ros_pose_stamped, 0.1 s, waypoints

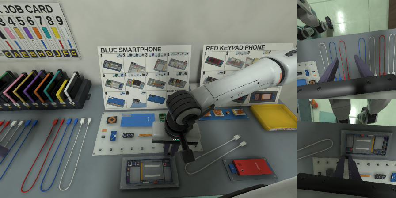R 314 -143 41, 1 0 -100, 31 95 1, 13. L 397 365 165, 0 0 -100, 20 98 0, 60. Base. Camera 147 -21 528, 66 -18 -73, -26 -97 0
right_pose: {position: {x: 0.3141, y: -0.1428, z: 0.0414}, orientation: {x: 0.159, y: 0.987, z: 0.003, w: 0.005}}
right_gripper: {position: 0.0134}
left_pose: {position: {x: 0.3965, y: 0.3646, z: 0.1654}, orientation: {x: -0.099, y: -0.995, z: 0.000, w: 0.001}}
left_gripper: {position: 0.0595}
base: {forward: 0.0000, left: 0.0000, turn_left: 0.000}

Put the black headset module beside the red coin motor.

right_pose: {position: {x: 0.2988, y: -0.1329, z: 0.0347}, orientation: {x: 0.113, y: 0.994, z: 0.003, w: 0.001}}
right_gripper: {position: 0.0108}
left_pose: {position: {x: 0.3968, y: 0.3644, z: 0.1654}, orientation: {x: -0.099, y: -0.995, z: 0.002, w: 0.000}}
base: {forward: -0.0008, left: -0.0001, turn_left: 0.000}
